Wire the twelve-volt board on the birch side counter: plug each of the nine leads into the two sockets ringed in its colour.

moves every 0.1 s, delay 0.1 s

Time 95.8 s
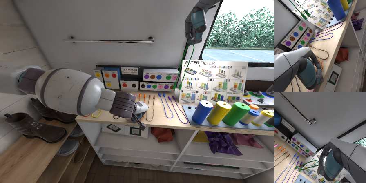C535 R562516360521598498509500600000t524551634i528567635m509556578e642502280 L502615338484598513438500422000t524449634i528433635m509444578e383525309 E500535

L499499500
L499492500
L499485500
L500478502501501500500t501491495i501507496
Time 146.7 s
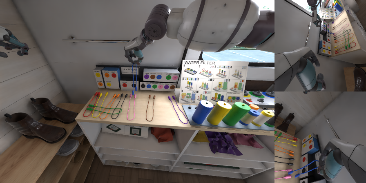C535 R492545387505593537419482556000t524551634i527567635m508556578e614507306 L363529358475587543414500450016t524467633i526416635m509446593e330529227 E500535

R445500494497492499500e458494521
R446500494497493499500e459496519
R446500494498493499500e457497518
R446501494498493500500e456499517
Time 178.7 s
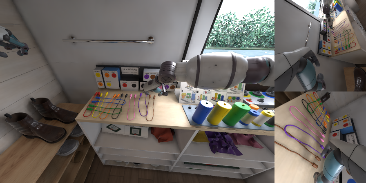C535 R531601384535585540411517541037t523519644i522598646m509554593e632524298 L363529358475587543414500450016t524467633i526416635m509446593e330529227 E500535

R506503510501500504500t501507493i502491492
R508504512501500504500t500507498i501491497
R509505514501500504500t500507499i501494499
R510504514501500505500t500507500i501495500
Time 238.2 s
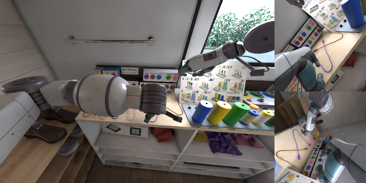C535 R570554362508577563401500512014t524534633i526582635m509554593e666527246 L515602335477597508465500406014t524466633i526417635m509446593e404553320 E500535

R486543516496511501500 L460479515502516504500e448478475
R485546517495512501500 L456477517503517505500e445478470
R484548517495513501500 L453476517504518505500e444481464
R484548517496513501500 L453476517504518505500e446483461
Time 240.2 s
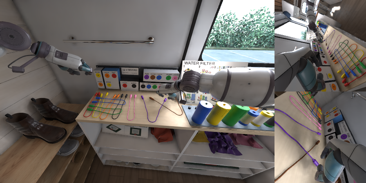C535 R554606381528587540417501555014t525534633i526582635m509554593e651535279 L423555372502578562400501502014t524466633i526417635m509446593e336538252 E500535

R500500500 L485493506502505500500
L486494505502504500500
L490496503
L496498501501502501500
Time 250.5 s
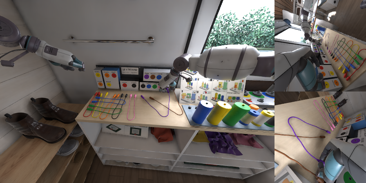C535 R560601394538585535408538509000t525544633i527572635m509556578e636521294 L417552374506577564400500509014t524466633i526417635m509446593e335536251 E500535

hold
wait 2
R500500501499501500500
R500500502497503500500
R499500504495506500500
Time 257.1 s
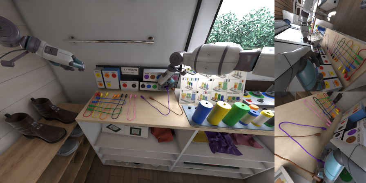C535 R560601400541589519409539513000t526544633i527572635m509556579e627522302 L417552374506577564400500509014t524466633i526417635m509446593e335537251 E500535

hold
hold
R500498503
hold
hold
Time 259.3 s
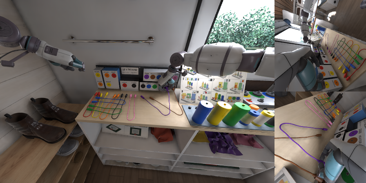C535 R560601396541589519409539513000t522544633i527571635m509556579e629522300 L417552374506577564400500509014t524466633i526417635m509446593e335537251 E500535

Rt501511496i503484488m500500499e501495498
Rt501507498i502488491
R500500500t502505499i501491494
Ri500491494
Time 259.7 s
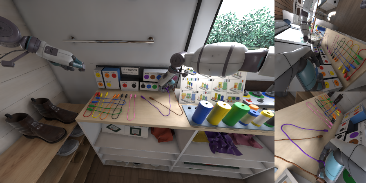C535 R560602395541589519409539513000t522543634i527571635m509556578e629521299 L417552374506577564400500509014t524466633i526417635m509446593e335537251 E500535

Rt502506498
hold
R500500499
R499501495500500501500
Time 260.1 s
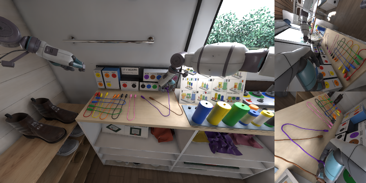C535 R560602395541589519409539513001t523542634i527571635m509556578e630521299 L417552374506577564400500509014t524466633i526417635m509446593e335537251 E500535

R497501490500501503500
R496503487500502507500
R495505488500504511500
R494509488501504514500t501508497m500500501
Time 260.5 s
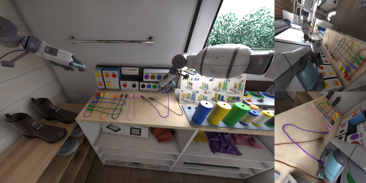C535 R558603391535592518407533515001t523542634i527571635m509556578e632522297 L417552374506577564400500509014t524466633i526417635m509446593e336537251 E500535

R493510489501505516500t501507497
R493509489502505516500t501509496i502490493
R494507491502505515500t502511495i503488492e518513483
R495506492502503512500t502513494i503487491e515511485
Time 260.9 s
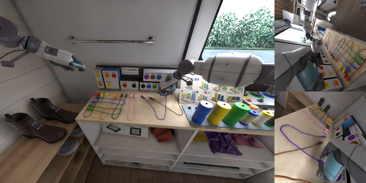C535 R554606386515597519403510523000t523543634i527571635m509556579e642530289 L417552374506577564400500509014t524466633i526417635m509446593e335537251 E500535

R496505494501502509500t502514494i503485490
R497504496501502506500i502486491
R498503498t501509497i501489493m500500499
R499505498t501506498i499491494
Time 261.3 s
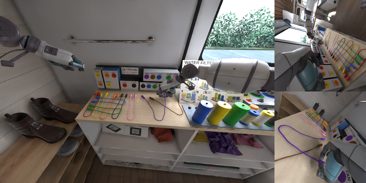C535 R553608385506598520403501526000t523544633i530571635m509556578e645533285 L417552374506577564400500509014t524466633i526417635m509446593e335536251 E500535

R499507499500500501500i499491494
R500509500t502506498
R500510500
R500509500
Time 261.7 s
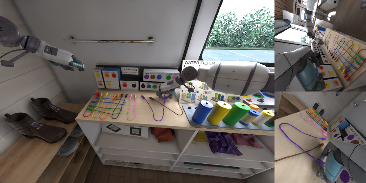C535 R552611384505598520403500526000t523543634i527571635m509556578e645534285 L417552374506577564400500509014t524466633i526417635m509446593e335536251 E500535

R500507500t501505498i501493496
Rt500502500i500498499
Rt500499500i500501500
hold
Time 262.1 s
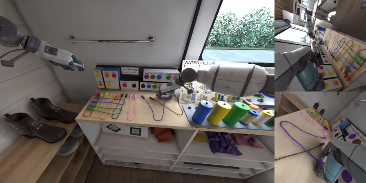C535 R552612385505598520403500526002t523542634i527571635m509556578e645535286 L417552374506577564400500509014t524466633i526417635m509446593e335537251 E500535

Rt500499500i500501500
Rt500499500i500501500
Rt501497500i500503500
Rt501493500i499508500m500499504
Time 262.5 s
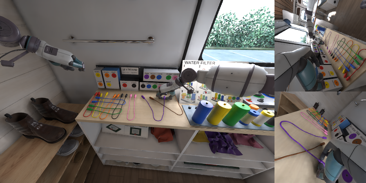C535 R552613384505598520403500526004t523540634i527573635m509556578e645535285 L417552374506577564400500509014t524466633i526417635m509446593e335536251 E500535

Rt501491499i499510500m500498509
Rt500496500m500498509
Ri499505501m500499509
Ri499503501m500501506
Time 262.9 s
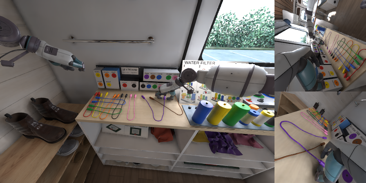C535 R552613384505598520403500526015t524533633i526582634m509554587e645535285 L417552374506577564400500509014t524466633i526417635m509446593e335536251 E500535

Rm500501505
R500495500
R500490500
R500485500i500499500
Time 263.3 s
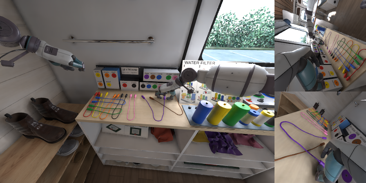C535 R552611384505598520403500526016t524534634i525585635m509554592e645535285 L417552374506577564400500509014t524466633i526417635m509446593e335536251 E500535

R500484500i500498500e501491498
R500485500
R499489501
R500496500i500499500
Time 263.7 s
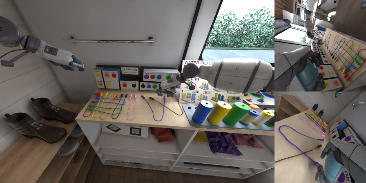C535 R552605384505598520403500526015t524534634i526583635m509554593e646532285 L417552374506577564400500509014t524466633i526417635m509446593e335537251 E500535

hold
R500500500
hold
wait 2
R501500500502501499500
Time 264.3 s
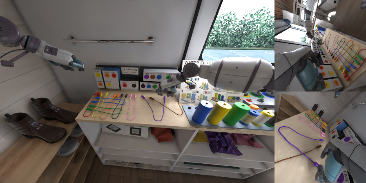C535 R552605384506598520403500526014t524534634i526582635m509554593e646532285 L417552374506577564400500509014t524466633i526417635m509446593e335536251 E500535

R501500500504503498500
R501500501508506498500
R501500501510508497500
R502502501511511496500
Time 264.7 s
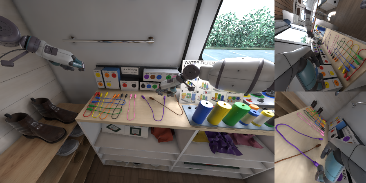C535 R553605385509596527405500531014t524534634i526582635m509554593e647531283 L417552374506577564400500509014t524466633i526417635m509446593e335536251 E500535

R502504501510512496500e502490496
R501508501502509500500e499493500
R500511502493505504500
R500511502489503506500
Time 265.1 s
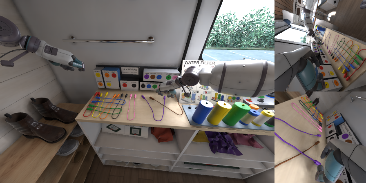C535 R554608386515594530411500545014t524534634i526582635m509554593e647528283 L417552374506577564400500509014t524466633i526417635m509446593e335537251 E500535

R501513501489501505500
R501510501492500504500
R500510500495500503500
R500509500497500502500
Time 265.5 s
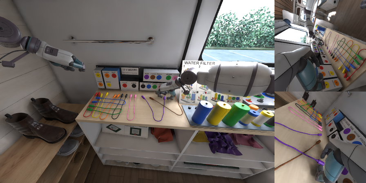C535 R554612386510598519411500546014t524534634i526582635m509554593e646531284 L417552374506577564400500509014t524466633i526417635m509446593e335537251 E500535

R500508500497500501500
hold
R500506499499500500500
Rt500503499i500498501
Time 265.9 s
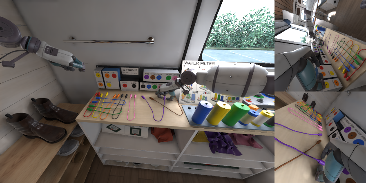C535 R553614386508598516411500546014t524534634i526581634m509554593e645533286 L417552374506577564400500509014t524466633i526417635m509446593e335537251 E500535

Rt500504500i500497502
hold
Rt500503500i500496501
Ri500496501
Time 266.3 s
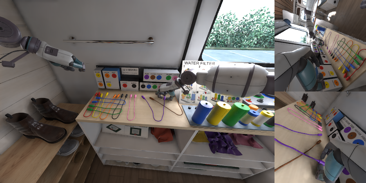C535 R553614386507598516411499546009t524537633i526579635m509554593e645533286 L417552374506577564400500509014t524466633i526417635m509446593e336537251 E500535

R502506499t500502500i500496501
Rt500502500i500496501
Rt500503500i500497501
Rt500504500i500497501
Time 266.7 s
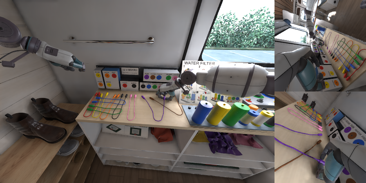C535 R553614386507598516411499546004t524540633i527574634m509554593e645533286 L417552374506577564400500509014t524466633i526417635m509446593e335537251 E500535

Ri500497501
Rt501500500i500500501
Rt501501499i500499500m500500498
Rt501503498i500497499m500499496
Rt501504498
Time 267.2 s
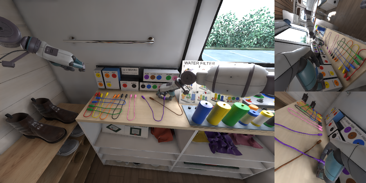C535 R553614386508598516411500546002t524542633i527573634m509554591e645533286 L417552374506577564400500509014t524466633i526417635m509446593e335537251 E500535

Rt501505498i501496499m500500496
Rm500500496
Rm500500496
Rm500500496
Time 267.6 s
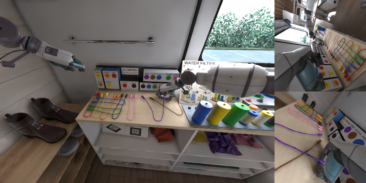C535 R553614386508598516411499546001t524543632i527573634m509554586e645533286 L417552374506577564400500509014t524466633i526417635m509446593e335537251 E500535

Rm500500496
R501504499m500500496
R501501499
R501500499500504499500m500501497
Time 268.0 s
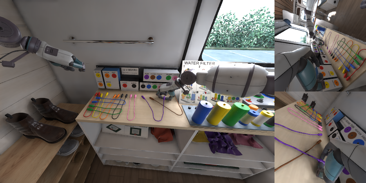C535 R553614386508598516411500546000t525543632i527573634m509554581e645533285 L417552374506577564400500509014t524466633i526417635m509446593e335537251 E500535

R501500500500511500500e499489500
R501500500500516500500
R501501500500518499500
R501501499501518499500
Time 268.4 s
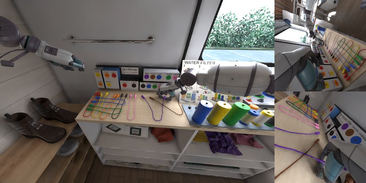C535 R554613385510599514420500559001t524543632i527573634m509555579e645529285 L417552374506577564400500509014t524466633i526417635m509446593e335537251 E500535

R501500500501518499500
R501502500500519500500e498497502
R500504500500519500500
R500505499503515496500
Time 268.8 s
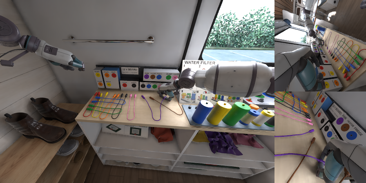C535 R554613385513599510440500580001t525542632i528572634m509555579e644526286 L417551373506577564400500509014t524466633i526417635m509446593e335536251 E500535

R500505500506507490500
R500504500509502486500
R500504500509500484500e489495511
R500504500510500484500
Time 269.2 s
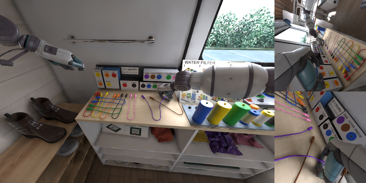C535 R554613385529594520446499584001t525542632i528572633m509555579e642526289 L417551374506577564400500509014t524466633i526417635m509446593e335536251 E500535

R500504500510500483500
R500504499510500483500
R500504500509500483500
R500504500509500484500e483500516
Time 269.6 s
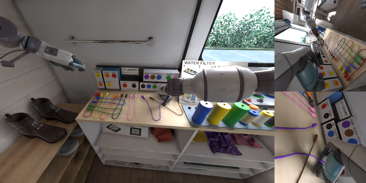C535 R555613386546583531446499584001t524542632i528572633m509555579e638526293 L417552374506577564400500509014t524466633i526417635m509446593e335537251 E500535

R500504500509500484500e482499516 Le500505501
R501503500508500486500e484500514 Le500498500
R501503500
hold
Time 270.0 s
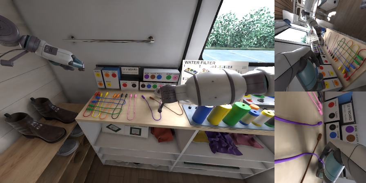C535 R555611386561569540446499584001t524542632i528572634m509555579e632525298 L417551374506577564400500509014t524466633i526417635m509446593e336537251 E500535

hold
hold
hold
R501497500t500506498i501494498m500501500
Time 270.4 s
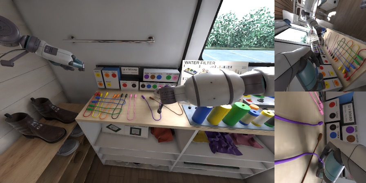C535 R555612386561568540446499584001t524542632i527573634m509555579e631525299 L417552374506577564400500509014t524466633i526417635m509446593e335536251 E500535

R501492500t501512495i502488495m500500502
R501486501t502517492i503484491m500500501
R501483500t502513494i502487493m500501500
R500482500t502509496i500491495m500501498e502487496
